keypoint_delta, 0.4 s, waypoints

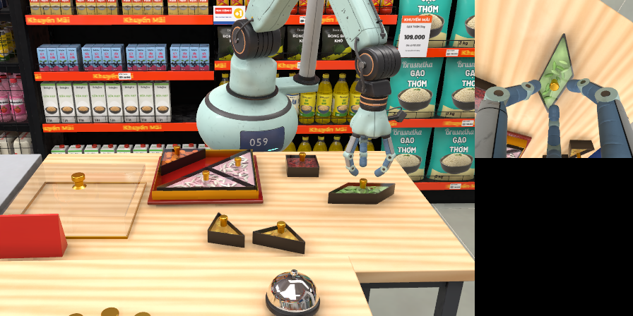R 306 511 1110, 0 100 0, -6 0 -100, 45, tips 0 -30 146, 26 15 147, -26 15 147. Base. Camera 1414, 0 40 92, 100 0 0

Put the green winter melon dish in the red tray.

R499507501501500503500500494t500500500i501500499m499500499 B500500500
